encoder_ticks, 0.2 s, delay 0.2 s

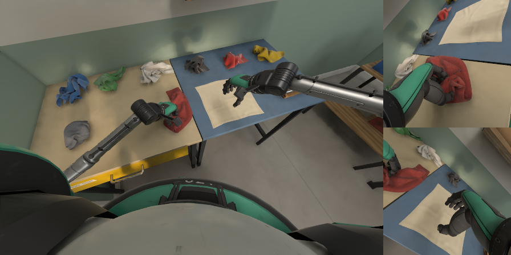R joints 74 60 -87 118 47 -47 42, 482 -122 907, 7 5 -100, 87 49 9, 57, tips 15 11 124, 21 82 126, 4 83 125, -13 83 122, -28 86 109. L joints 6 36 -31 122 16 -67 28, 413 127 805, 0 -1 -100, -96 28 0, 30, tips 15 -26 124, 21 -69 125, 4 -72 125, -13 -69 122, -28 -71 109. Torso joints 286. Base. Head 5 57. Camera 104 6 1322, 47 5 -88, 9 -100 -1
2894,2731,1055,3395,2584,1515,2526,57,15,11,124,21,82,126,4,83,125,-13,83,122,-28,86,109,2117,2460,1700,3436,2228,1281,2365,30,15,-26,124,21,-69,125,4,-72,125,-13,-69,122,-28,-71,109,286,0,0,2048,2106,2695

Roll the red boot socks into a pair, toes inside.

2894,2731,1055,3395,2584,1515,2526,57,15,11,124,21,82,126,4,83,125,-12,83,122,-27,85,109,2117,2460,1700,3436,2228,1281,2365,21,16,-29,124,21,-65,125,4,-68,125,-13,-65,122,-28,-67,109,286,0,0,2048,2104,2695
